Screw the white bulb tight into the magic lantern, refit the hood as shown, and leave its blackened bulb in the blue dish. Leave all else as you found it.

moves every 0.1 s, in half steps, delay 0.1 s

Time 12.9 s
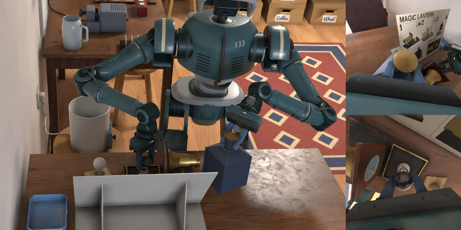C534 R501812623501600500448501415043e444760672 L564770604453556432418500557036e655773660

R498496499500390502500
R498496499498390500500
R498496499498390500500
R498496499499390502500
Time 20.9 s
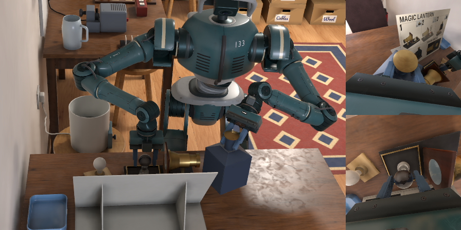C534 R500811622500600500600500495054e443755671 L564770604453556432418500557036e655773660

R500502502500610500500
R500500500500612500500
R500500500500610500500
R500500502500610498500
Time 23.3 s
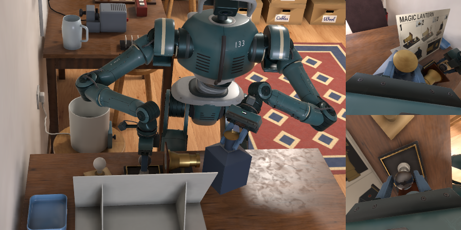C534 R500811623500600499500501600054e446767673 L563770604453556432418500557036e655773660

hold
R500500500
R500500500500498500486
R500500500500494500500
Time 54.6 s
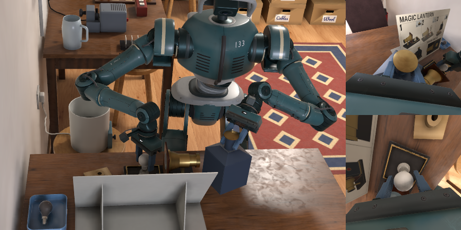C534 R501812623500600500419500559054e445765673 L564770604453556432418500557036e655773660

R500498500500394500500
R500500500500392502500
R500500500500394502500
R500500502500394500500
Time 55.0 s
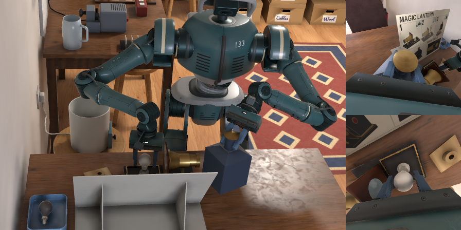C534 R501812623500600500402500482054e445763672 L563770604453556432418500557036e655773660

R498498500500394500500
R500500500500394500500
R500500500500394500500
R500500500500392500500
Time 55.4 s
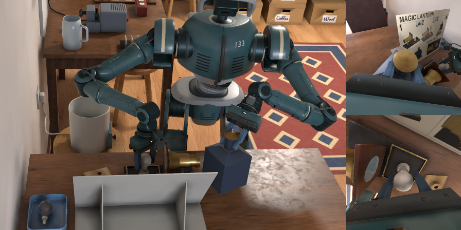C534 R501812623500600500444500417054e444761672 L564770604453556432418500557036e655773660

R500498500500394500500
R500500500500394502500
R500500500500394502500
R500500500500392500500
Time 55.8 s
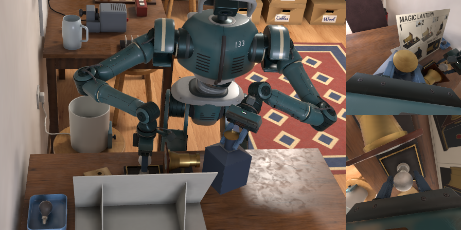C534 R501812623500600500522500402054e444760672 L564770604453556432418500557036e655773660

R500500500500394500500e496486499
R500500500500394500500
R500498500500394500500
R500500500500394502500
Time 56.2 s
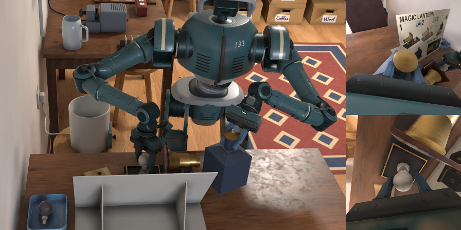C534 R501812623500600500586500448054e443757672 L564770604453556432418500557036e655774660

R500500500500392502500
R500500500500402502500
R500500500500438500500
hold
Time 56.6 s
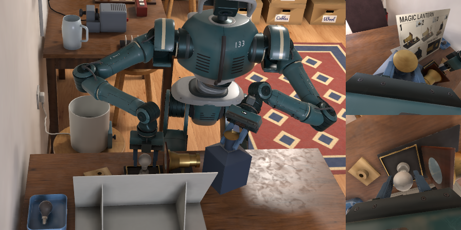C534 R501812623500600500598500520054e443756671 L564770604453556432418500557036e655774660

hold
hold
R500500500500506500486
R500500500500518500500
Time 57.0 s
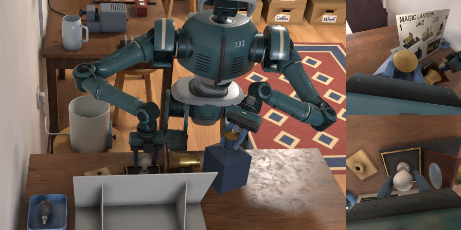C534 R501812623500600500597500523054e443756671 L564770604453556432418500557036e655774660

R500500502500554500500
R500500502500590500500
R500500502500606500500
R500500502500612498500
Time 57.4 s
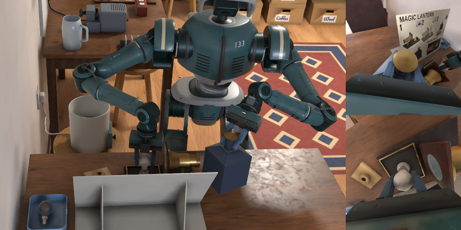C534 R500812623500600500597500475043e444758671 L563770604453556432418500557036e655774660

R502500501500612498500
R502500501500610498500
R502500501500610498500
R502500501500610498500e500504502
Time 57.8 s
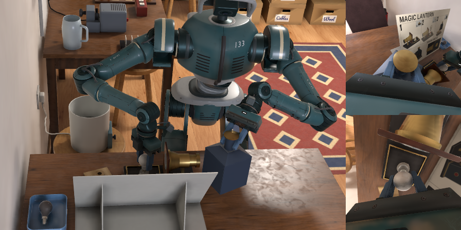C534 R500812623500600500546500411043e444759672 L563770604453556432418500557036e655774660

R502500501500610498500
R502500500498610499500
R502500500498610499500
R502500500498610499500
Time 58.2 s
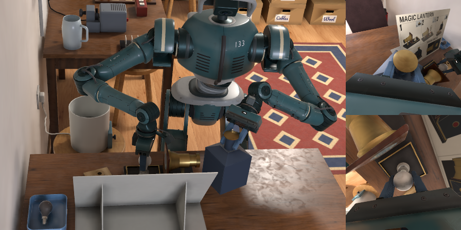C534 R500812623500600501465501406043e444761672 L563770604453556432418500557036e655773660

R502500500498612500500
R502500500500610500500
R501502498500610500500
R501502498498610500500
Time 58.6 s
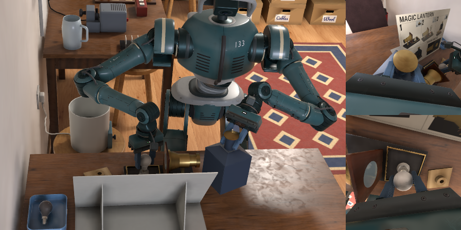C534 R500812623500600500407500463043e445763673 L563770604453556432418500557036e655773660

R501502498498612500500e502504500
R500502498500610500500
R500502498500610500500
R500502498500610500500
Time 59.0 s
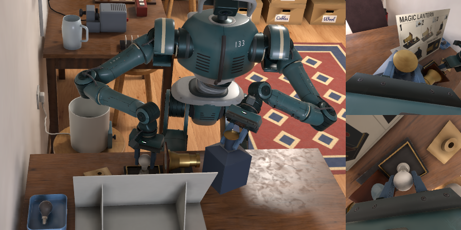C534 R501812623500600500410500544043e445765673 L564770604453556432418500557036e655773660

R500502498500612498500
R500502498500610500500
R498502499498610500500
R498502500498602500500
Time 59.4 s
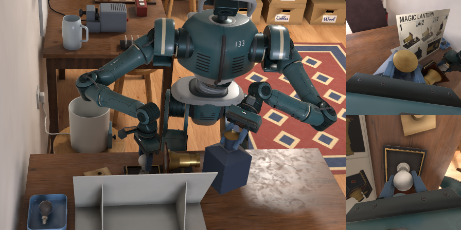C534 R501812623500600500473500596043e446768673 L564770604453556432418500557036e655773660

R498502500500564500500
R498502500500524500500
hold
hold
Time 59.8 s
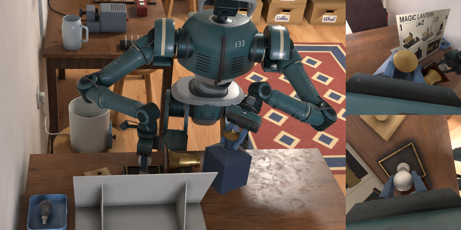C534 R501812623500600500512500599043e447769673 L564770604453556432418500557036e655773660

R498502500500494500510
R498502500500482500500
R498500500500446500500
R500498500500408500500
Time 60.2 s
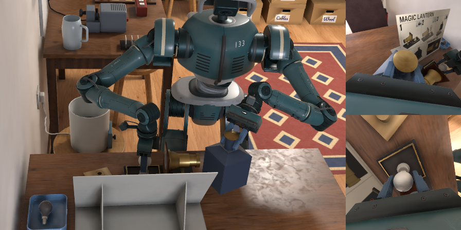C534 R500813623500600500501500600053e446768673 L563770604453556432418500557036e655773660

R502498500500392500500
R502500500500388500500
R502500500500390500500
R500500500500390500500
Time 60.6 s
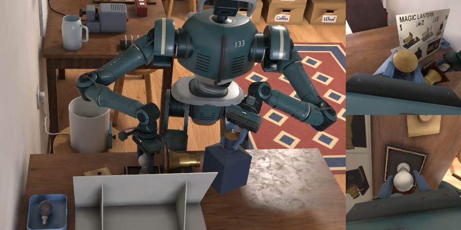C534 R501813623500600500428500570053e446766673 L563770604453556432418500557036e655773660

R500498500500390500500
R500500500500390500500
R500500500500388500500
R500500500500390500500
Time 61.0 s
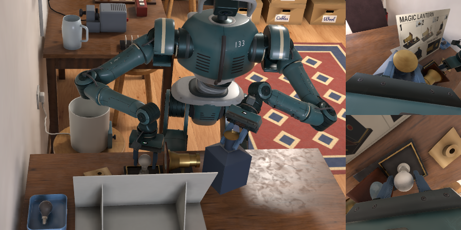C534 R501813623500600500400500494053e445763672 L564770604453556432418500557036e655773660

R500500500500390500500
R500500500500390500500
R500498500500388500500
R500500500500390500500
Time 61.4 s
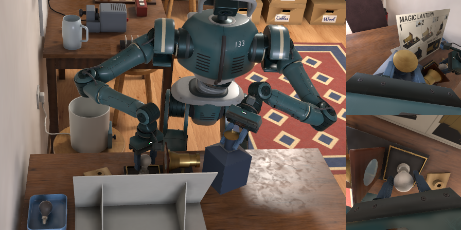C534 R501813623500600500438500421053e444761672 L564770604453556432418500557036e655773660

R500500500500392500500
R500500500500390502500
R500500500500388502500
R502498500500392500500
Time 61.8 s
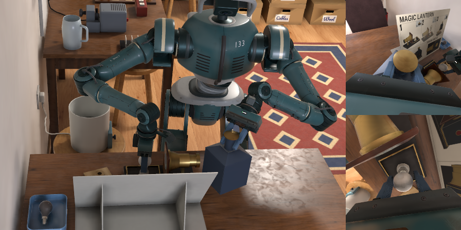C534 R501813623500600500517500401053e444760672 L563770604453556432418500557036e655773660

R500498500500392500500
R500500500500388500500
R500500500500388500500
R500500500500390502500e497486497
